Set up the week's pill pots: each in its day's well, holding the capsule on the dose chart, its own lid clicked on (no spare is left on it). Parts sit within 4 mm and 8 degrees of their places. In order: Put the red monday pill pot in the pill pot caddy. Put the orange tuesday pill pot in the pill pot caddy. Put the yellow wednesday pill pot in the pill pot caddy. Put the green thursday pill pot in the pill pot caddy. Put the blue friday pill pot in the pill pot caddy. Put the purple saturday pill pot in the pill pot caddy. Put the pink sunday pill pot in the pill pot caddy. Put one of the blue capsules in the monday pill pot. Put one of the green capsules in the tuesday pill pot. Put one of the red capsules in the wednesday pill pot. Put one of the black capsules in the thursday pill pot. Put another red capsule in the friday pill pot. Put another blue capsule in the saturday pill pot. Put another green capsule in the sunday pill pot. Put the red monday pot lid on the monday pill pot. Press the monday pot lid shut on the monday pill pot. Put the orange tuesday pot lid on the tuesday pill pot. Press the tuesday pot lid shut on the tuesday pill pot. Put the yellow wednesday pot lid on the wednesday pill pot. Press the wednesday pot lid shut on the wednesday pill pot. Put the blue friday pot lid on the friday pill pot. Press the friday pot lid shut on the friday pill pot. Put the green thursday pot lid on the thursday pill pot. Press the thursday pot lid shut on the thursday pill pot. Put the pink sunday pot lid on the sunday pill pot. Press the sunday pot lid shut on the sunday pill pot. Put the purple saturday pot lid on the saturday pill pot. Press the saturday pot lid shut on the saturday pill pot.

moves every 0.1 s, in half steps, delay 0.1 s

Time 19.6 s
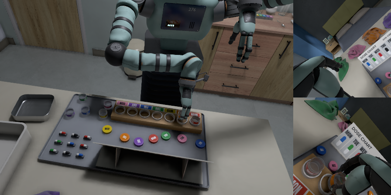C545 R550660390499600500485500401027t513519604i518558605m504561605e479614422 L575583391500600500500500600081t513510603i518411604m503410605e645546441

hold
hold
hold
hold
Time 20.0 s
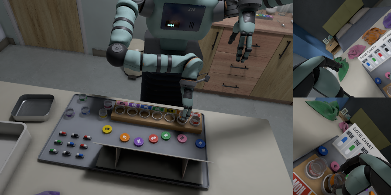C545 R551661390500600500486500401027t513519604i518558605m504561605e480615422 L575583391500600500500500600081t513510603i518411604m503410605e645546441

R498496502t502516496i499492498
R496496502
hold
hold
Rt502514497i499493499m500494499
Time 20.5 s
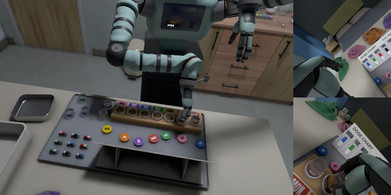C545 R551661390500600500486500401027t513519604i518558605m504561605e479615422 L575583391500600500500500600081t513510603i518411604m503410605e645546441

Rt501511497i499495499m500495498
R500502504
R502510504
R502514504i500494499m500495499
